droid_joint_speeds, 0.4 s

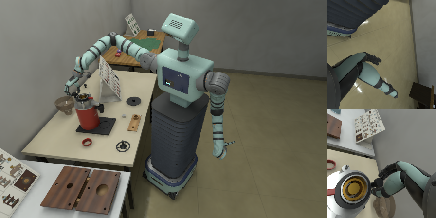R joints 21 108 -30 103 93 -46 50, 458 -523 995, 0 0 -100, 97 -25 0, 36, tips 12 15 104, 17 63 105, 3 64 105. L joints -27 -1 22 82 30 -135 -22, -131 396 652, -89 45 7, 30 49 82, 81, tips 13 10 103, 18 -89 104, 3 -90 105. Torso joints 256. Base. Camera 894 465 1633, -65 -44 -62, -59 81 5

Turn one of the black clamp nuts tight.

[0.01, -0.01, 0.00, -0.01, 0.01, -0.01, -0.03, 0.61, 0.002, 0.011, 0.000, 0.000, -0.012, 0.000, 0.002, -0.012, 0.000, 0.00, 0.00, 0.00, 0.00, 0.00, 0.00, 0.00, 0.00, 0.000, 0.000, 0.000, 0.000, 0.000, 0.000, 0.000, 0.000, 0.000, 0.000, 0.000, 0.000, 0.000]
